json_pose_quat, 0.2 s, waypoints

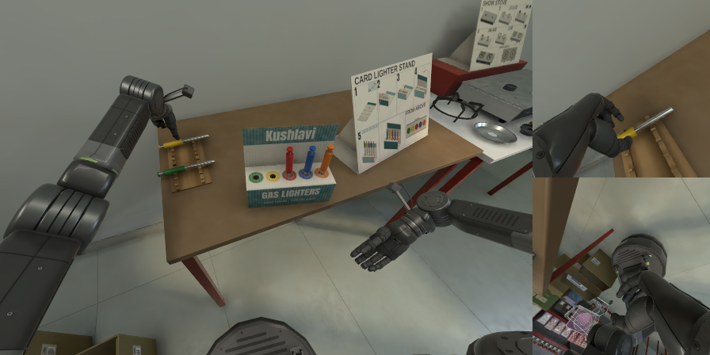R 277 -315 -22, -29 95 8, 4 10 -99, 29, tips 15 25 125, 21 69 126, 4 69 125, -13 69 121, -27 72 109. L 761 151 69, 5 -7 -100, -98 -20 -4, 18, tips 15 -23 124, 15 -70 126, 6 -43 74, -10 -40 66, -22 -39 60. Base. Camera 139 -20 490, 64 -16 -75, -21 -98 3
{"right": {"position": [0.277, -0.315, -0.022], "rotation": [0.730, -0.667, -0.122, 0.087], "gripper": 0.029, "thumb": [0.015, 0.025, 0.125], "index": [0.021, 0.069, 0.126], "middle": [0.004, 0.069, 0.125], "ring": [-0.013, 0.069, 0.121], "little": [-0.027, 0.072, 0.109]}, "left": {"position": [0.761, 0.151, 0.069], "rotation": [0.012, 0.773, -0.633, 0.044], "gripper": 0.018, "thumb": [0.015, -0.023, 0.124], "index": [0.015, -0.070, 0.126], "middle": [0.006, -0.043, 0.074], "ring": [-0.010, -0.040, 0.066], "little": [-0.022, -0.039, 0.060]}, "base": [0.000, 0.000, 0.000]}

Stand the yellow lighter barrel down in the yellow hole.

{"right": {"rotation": [0.730, -0.666, -0.123, 0.086], "gripper": 0.030, "thumb": [0.015, 0.024, 0.125], "index": [0.021, 0.070, 0.126], "middle": [0.004, 0.069, 0.126]}, "left": {"position": [0.761, 0.151, 0.068], "rotation": [0.013, 0.775, -0.630, 0.044], "thumb": [0.016, -0.024, 0.124], "little": [-0.021, -0.039, 0.060]}}
